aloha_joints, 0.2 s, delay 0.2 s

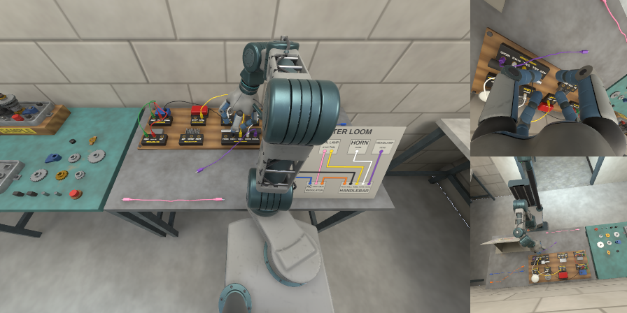R joints -29 31 -5 114 -37 66 -49, 494 180 1048, 3 25 -97, 14 96 25, 44, tips 0 -32 158, 31 0 158, 0 32 158, -31 0 158. Torso joints 577. Base. Head 2 56. Camera 10 166 1537, 56 2 -83, 3 -100 0
[-0.506, 0.545, -0.093, 1.987, -0.651, 1.146, -0.851, 0.28, 0.000, -0.032, 0.158, 0.031, 0.000, 0.158, 0.000, 0.032, 0.158, -0.031, 0.000, 0.158, 0.577, 0.000, 0.000, 0.000, 0.032, 0.982]

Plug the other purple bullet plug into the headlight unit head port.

[-0.626, 0.594, -0.147, 2.109, -0.693, 1.065, -0.370, 0.28, 0.000, -0.032, 0.158, 0.031, 0.000, 0.158, 0.000, 0.032, 0.158, -0.031, 0.000, 0.157, 0.577, 0.000, 0.000, 0.000, 0.031, 0.982]
